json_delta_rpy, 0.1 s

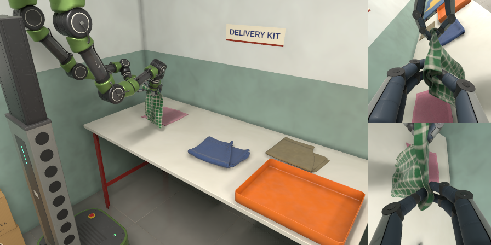R 644 -97 1102, 59 47 -66, 74 0 67, 0, tips 0 -11 145, 12 6 145, -12 4 146. L 644 16 1102, 32 -88 -35, -74 0 -67, 0, tips 0 10 146, 12 -8 147, -12 -7 147. Base. Camera -529 -1392 1704, 67 61 -43, 67 -75 -2

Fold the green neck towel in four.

{}
